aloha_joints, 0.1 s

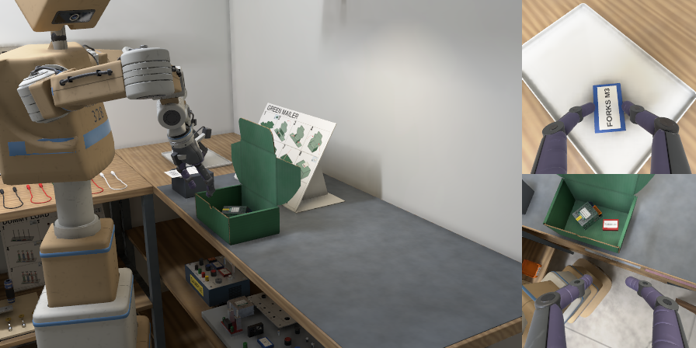R joints 108 42 -109 134 -58 -10 -126, 348 -170 182, 25 29 -92, 60 -80 -9, 48, tips 0 -33 146, 0 32 146. L joints 85 70 -124 79 -45 -25 -103, 363 663 28, 20 46 -87, 92 -40 0, 38, tips 0 27 146, 0 -28 146. Torso joints 580. Base. Camera 301 -1567 659, 14 94 -30, 99 -15 -2
[1.486, 1.216, -2.161, 1.387, -0.779, -0.430, -1.792, 0.31, 0.000, 0.027, 0.146, 0.000, -0.028, 0.146, 1.887, 0.730, -1.907, 2.333, -1.017, -0.181, -2.208, 0.38, 0.000, -0.033, 0.146, 0.000, 0.032, 0.146, 0.580, 0.000, 0.000, 0.000]

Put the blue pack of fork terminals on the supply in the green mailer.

[1.568, 1.264, -2.131, 1.454, -0.884, -0.453, -1.796, 0.18, 0.000, 0.014, 0.142, 0.000, -0.009, 0.140, 1.887, 0.731, -1.907, 2.333, -1.017, -0.182, -2.208, 0.39, 0.000, -0.033, 0.146, 0.000, 0.033, 0.146, 0.580, 0.000, 0.000, 0.000]
